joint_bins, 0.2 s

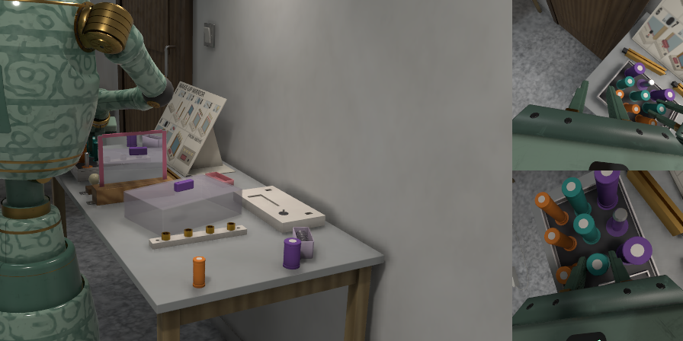R joints 57 6 -88 77 50 -64 -118, 490 79 84, 41 32 -85, 61 -79 0, 40. L joints 96 59 -121 106 52 -38 -107, 544 292 203, 60 -17 -78, -25 -97 1, 34. Torso joints 383. Base. Camera -1317 -1070 634, 91 29 -28, 31 -95 3

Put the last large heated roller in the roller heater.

135 133 133 147 138 106 143 93 128 128 128 128 128 128 128 78 128 128 128 128
